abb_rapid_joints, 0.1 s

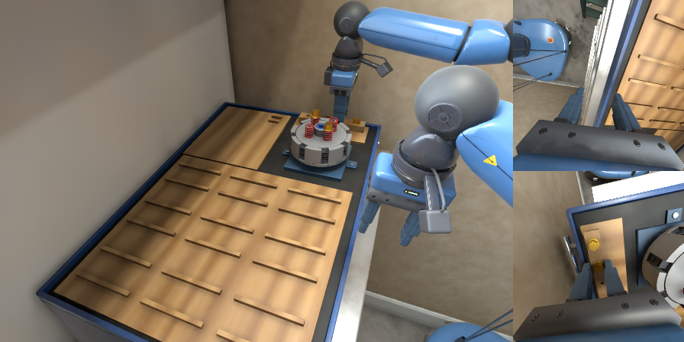R joints -6 37 60 0 -97 -5, 643 -155 47, 0 0 -100, -20 98 0, 25. L joints -4 -2 123 0 -113 -71, 426 189 82, 13 -1 -99, 96 25 13, 52. Torso joints 832. Base. Camera 384 557 476, 47 -61 -64, -82 -57 -6
T_ROB_R: MoveAbsJ [-6.0,36.8,60.3,0.2,-97.1,-5.4], vmax, fine, tool0;
T_ROB_R: g_MoveTo 24.7;
T_ROB_L: MoveAbsJ [-4.2,-2.0,122.6,0.2,-112.9,-71.2], vmax, fine, tool0;
T_ROB_L: g_MoveTo 51.5;
Set_torso [832.4];
Set_base [0.0,0.0,0.0];

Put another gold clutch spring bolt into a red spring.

T_ROB_R: MoveAbsJ [-6.0,36.8,59.7,0.2,-96.4,-5.4], vmax, fine, tool0;
